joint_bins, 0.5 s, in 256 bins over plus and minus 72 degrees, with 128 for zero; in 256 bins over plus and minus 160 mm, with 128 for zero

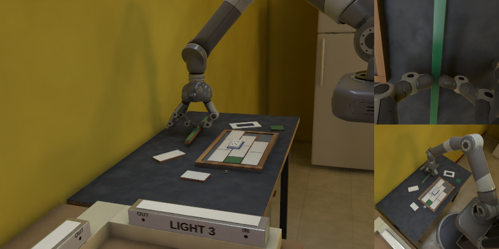R joints 23 51 20 91 -36 48 -15, 659 -90 28, 2 0 -100, 98 18 2, 8, tips 0 -18 158, 30 106 171, 0 14 160, -30 107 170. Torso joints 821. Base. Camera 50 1175 462, 44 -85 -29, -89 -45 -5

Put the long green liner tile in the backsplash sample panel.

126 114 129 143 131 126 136 0 128 128 128 128 128 128 128 128 128 128 128 128 128 128 128 128
